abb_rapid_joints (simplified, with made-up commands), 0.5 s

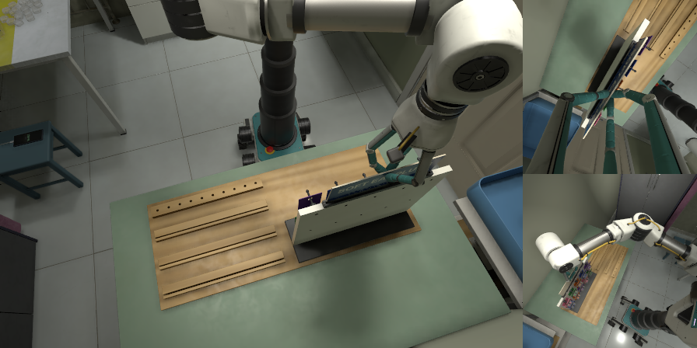R joints 99 4 -87 73 97 -96 -119, 619 106 353, 0 0 -100, -99 -16 0, 0, tips 0 -7 199, 4 4 199, -5 4 198. Torso joints 455. Base. Camera 851 -149 889, -44 3 -90, 13 99 -4
MoveAbsJ [99.0,3.5,-86.7,73.3,97.2,-95.9,-118.6], v10, fine, tool0;
g_MoveTo 0.0;
Set_thumb [0.0,-6.8,199.1];
Set_index [4.2,3.7,198.8];
Set_middle [-4.8,3.8,198.1];
Set_torso [454.8];
Set_base [0.0,0.0,0.0];

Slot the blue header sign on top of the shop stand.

MoveAbsJ [101.2,2.7,-87.1,71.4,99.4,-96.8,-105.3], v40, fine, tool0;
g_MoveTo 6.0;
Set_thumb [0.0,7.1,193.7];
Set_index [-7.9,-9.0,191.8];
Set_middle [6.3,-6.8,192.2];
